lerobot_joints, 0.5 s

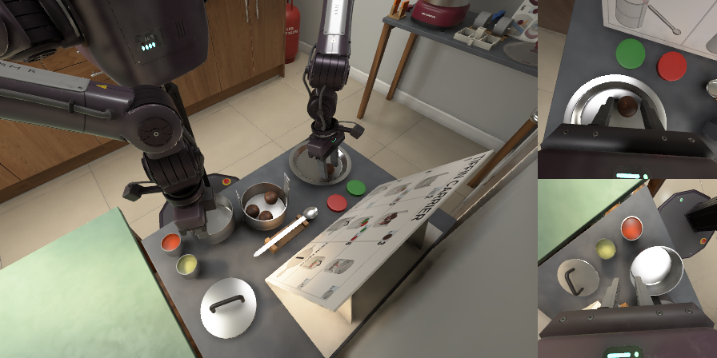R joints 117 39 -132 114 -60 9 105, 435 -188 111, 0 0 -100, -82 57 0, 26. L joints 97 40 -125 103 -52 -15 -27, 507 198 28, 26 2 -96, 6 -100 0, 47. Torso joints 735. Camera 734 -273 612, -44 43 -78, 72 69 -3
{"right_j1.pos": 116.7, "right_j2.pos": 38.7, "right_j3.pos": -131.8, "right_j4.pos": 113.7, "right_j5.pos": -59.8, "right_j6.pos": 9.3, "right_j7.pos": 104.9, "right_grip.pos": 24, "left_j1.pos": 97.0, "left_j2.pos": 40.2, "left_j3.pos": -125.3, "left_j4.pos": 102.6, "left_j5.pos": -51.9, "left_j6.pos": -15.3, "left_j7.pos": -27.0, "left_grip.pos": 43, "t1.pos": 735.4}

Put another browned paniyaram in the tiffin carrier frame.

{"right_j1.pos": 116.7, "right_j2.pos": 38.7, "right_j3.pos": -131.8, "right_j4.pos": 113.7, "right_j5.pos": -59.8, "right_j6.pos": 9.3, "right_j7.pos": 104.9, "right_grip.pos": 24, "left_j1.pos": 97.0, "left_j2.pos": 40.1, "left_j3.pos": -125.3, "left_j4.pos": 102.6, "left_j5.pos": -52.0, "left_j6.pos": -15.2, "left_j7.pos": -27.0, "left_grip.pos": 26, "t1.pos": 735.4}
